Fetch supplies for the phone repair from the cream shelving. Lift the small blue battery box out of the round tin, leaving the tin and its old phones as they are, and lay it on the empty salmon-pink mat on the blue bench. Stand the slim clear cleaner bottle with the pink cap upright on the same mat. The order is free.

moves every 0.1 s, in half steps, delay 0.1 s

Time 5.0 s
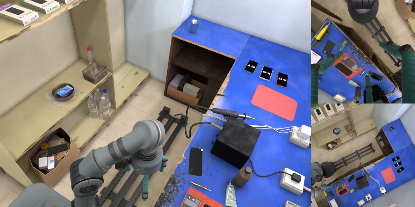C548 R505711340500600500413500549128e460672326

hold
B502500502
B508500507
B516500515
B525499522
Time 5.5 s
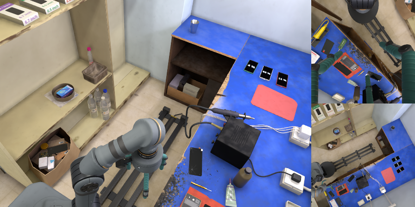C548 R505711343500600500412500548128e460672327

B533499529
B540498536
B546496541
B552495546
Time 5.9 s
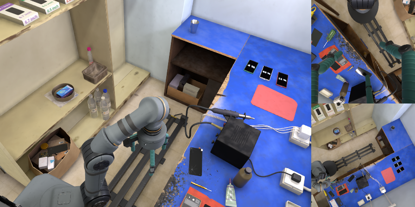C548 R509711367500600500408500539128e465672344

B557492550
B561489554
B563486557
B565482558
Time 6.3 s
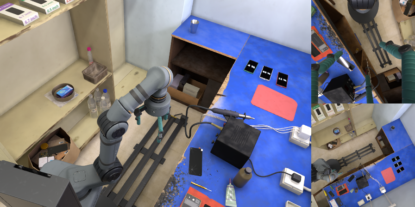C548 R514711405500600500403500524128e473672374

B565480559
B564477559
B561474558
B558472555
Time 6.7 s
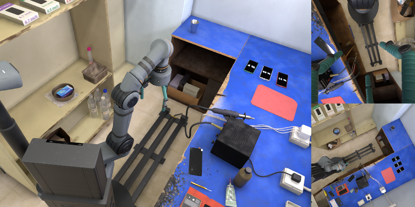C548 R516711446500600500400500506128e482672409

B553472552
B548472549
B542473545
B536475539
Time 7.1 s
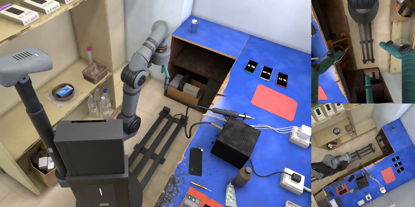C548 R517711480500600500401500490128e488672439

B529478533
B523482526
B516487520
B510491513
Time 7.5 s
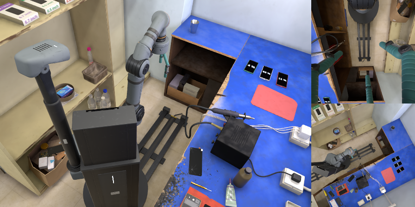C548 R516711499500600499402500480128e491672458

hold
hold
hold
hold
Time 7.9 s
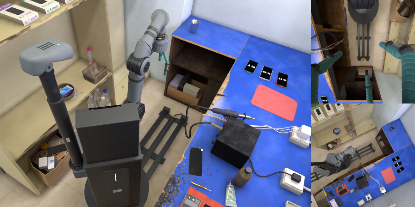C548 R516711502500600500402500479128e492672461

hold
hold
hold
R474512507500488500466
R447524515502474501500
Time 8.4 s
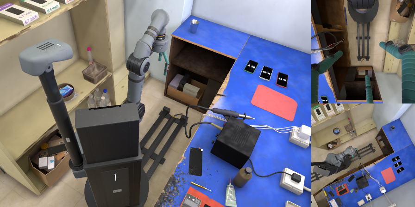C548 R516711502500600500402500479128e492672461

R431530521503468499500
R426534520503466499500
R425536522502464501500
R425538522502464501500
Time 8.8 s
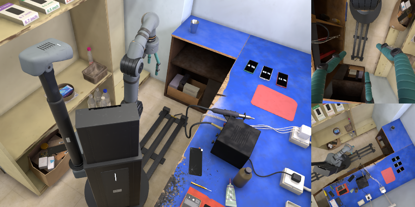C548 R502718506500600501410500457105e484671456

R426542520502464501500
R426542520502464501500
R425542522502464501500
R425546522500464500500
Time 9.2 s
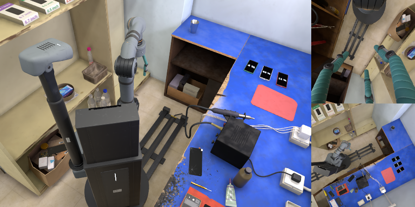C548 R485727510499600501425500434094e478672454

R425548522499464502500
R424548524501464503500
R424548524502464501500
R422548523502464501500
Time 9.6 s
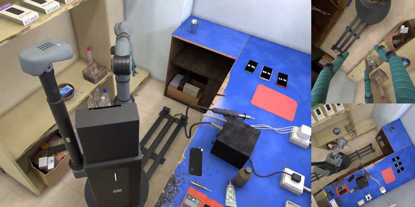C548 R469738515499600500446500416094e474671457

R421550524502464501500
R421552524502464501500
R420552526502464501500
R418550525502464501500
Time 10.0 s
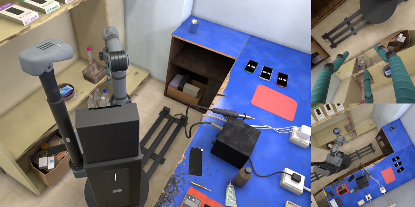C548 R451749520499600500472500404094e468671464

R417550527502464501500
R415552527502462501500
R415552527502462501500
R415550527502464501500
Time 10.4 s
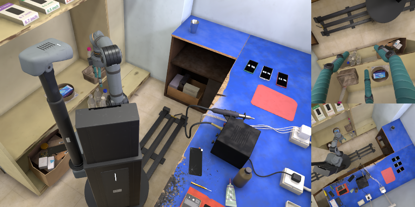C548 R432761526499600500499500400094e458673475

R413548529502466501500
R412548530502464501500
R411548529502464501500
R409546528503466499500
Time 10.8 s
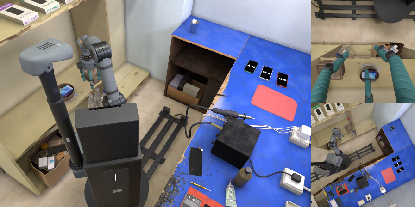C548 R413772531500600499527499404094e444677487

R409544528503466499500
R409542528502466501500
R410540531502466501500
R408540530502466501500
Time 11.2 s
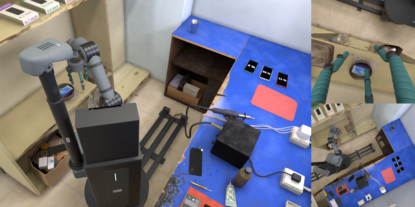C548 R392782537501600499551499414094e427685496

R408538530503468502500
R408536530503468502500
R411534529502470501500
R416532528502472501500
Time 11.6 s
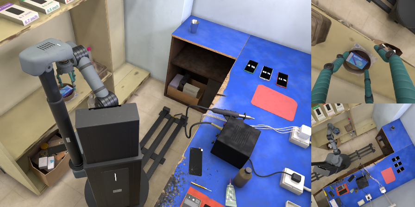C548 R372790542501600499571499429094e410698503

R428526524503476502500
R442518522503480502500
R467510514502488501500
hold
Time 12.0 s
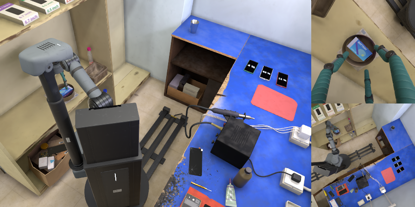C548 R355796547500600499583499444094e396713506

hold
hold
hold
hold
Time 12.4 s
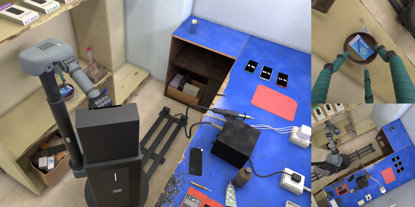C548 R354797548500600500584500445094e394714506

R502522511
R503546521500502500500
R503552521
R502546516
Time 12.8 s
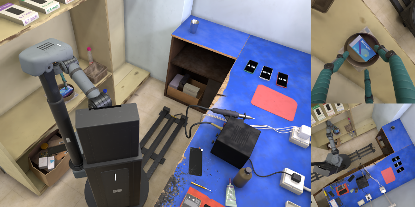C548 R354802550500600500583500445094e394718508

R499540509
R498534506
R501526503
R502520501
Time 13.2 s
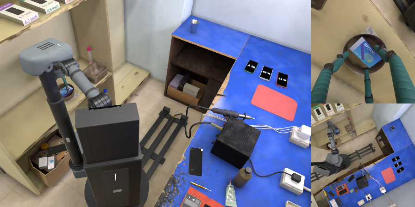C548 R354811552500600500583500444094e393724510

R500514500
hold
hold
R500500500
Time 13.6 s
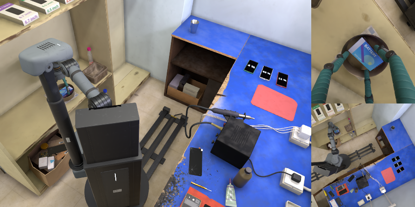C548 R354814552500600500583500444094e393725510

R500502500500500500482
hold
hold
hold
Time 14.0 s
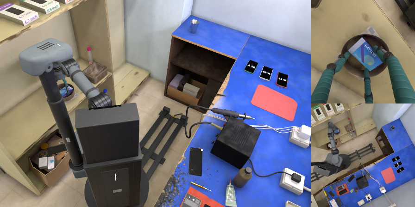C548 R355814552500600500583500444083e393725510

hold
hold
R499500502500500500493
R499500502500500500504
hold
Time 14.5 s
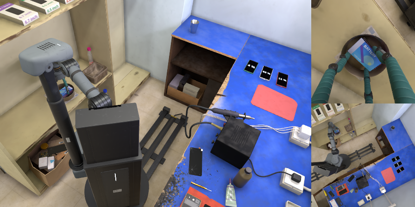C548 R354814552500600500583500444081e393726510

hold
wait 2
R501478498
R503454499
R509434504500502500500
